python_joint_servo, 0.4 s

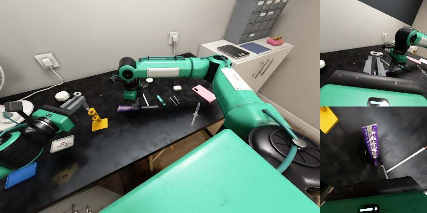R joints 82 39 -82 109 85 -95 -162, 542 -146 49, -2 0 -100, 78 -63 -1, 20. L joints 67 54 -77 133 3 -31 73, 550 58 190, 68 -73 -8, -73 -68 -1, 13. Torso joints 466. Base. Camera 123 -40 505, 57 -34 -75, -51 -86 0
right.servo_j([1.425, 0.675, -1.432, 1.895, 1.490, -1.653, -2.828])
right.gripper.move(0.020)
left.servo_j([1.173, 0.949, -1.347, 2.324, 0.050, -0.543, 1.270])
left.gripper.move(0.013)
torso.move(0.466)
base.move(0.000, 0.000, 0.000)

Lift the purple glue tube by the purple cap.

right.servo_j([1.411, 0.677, -1.438, 1.895, 1.475, -1.641, -2.843])
left.servo_j([1.162, 0.949, -1.345, 2.323, 0.041, -0.541, 1.271])
left.gripper.move(0.008)
